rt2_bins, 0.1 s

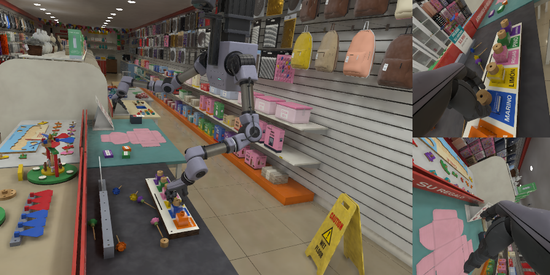R 542 -698 328, -35 -46 -82, 62 -77 16, 96, tips 15 -12 123, 26 105 124, 5 106 125, -16 106 122, -40 102 103. L 388 372 93, -2 1 -100, -67 74 2, 38, tips 15 -20 124, 23 -73 125, 5 -73 125, -12 -42 60, -27 -38 55. Base. Camera 735 1451 745, -38 -88 -28, -92 37 8

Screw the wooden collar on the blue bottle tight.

0 128 128 128 128 128 128 0 128 128 128 128 128 128 128 128 128 128 128 128 128 128 128 129 128 129 128 129 168 154 128 128 128 128 128 128 128 128 128 128 128 128 128 128 128 128 128 128
